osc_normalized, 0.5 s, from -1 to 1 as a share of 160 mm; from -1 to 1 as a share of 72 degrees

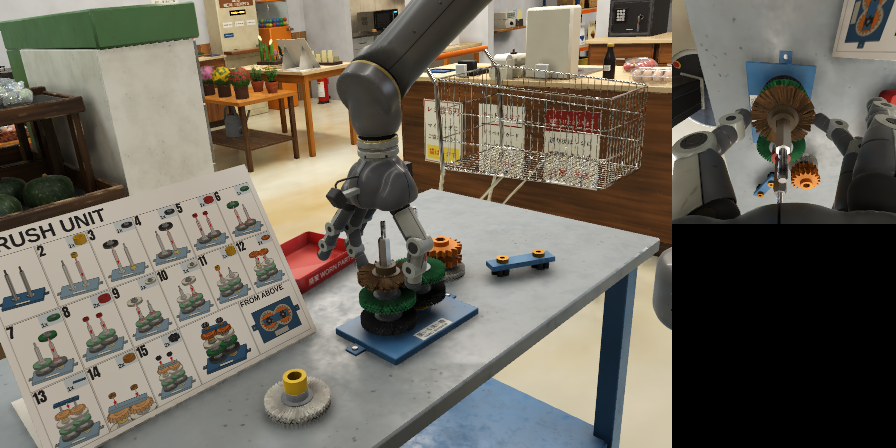R 481 326 917, 0 0 -100, 98 21 0, 85, tips 0 -57 176, 30 111 167, 0 51 178, -30 111 167. Base. Camera -225 771 1306, 83 -43 -35, -49 -87 -9

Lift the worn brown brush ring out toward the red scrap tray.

[0.000, -0.005, 0.142, 0.000, 0.000, 0.000, 0.08, 0.000, 0.000, 0.000, 0.000, -0.058, 0.035, 0.000, 0.000, 0.000, 0.000, -0.058, 0.035, 0.000, 0.000, 0.000]
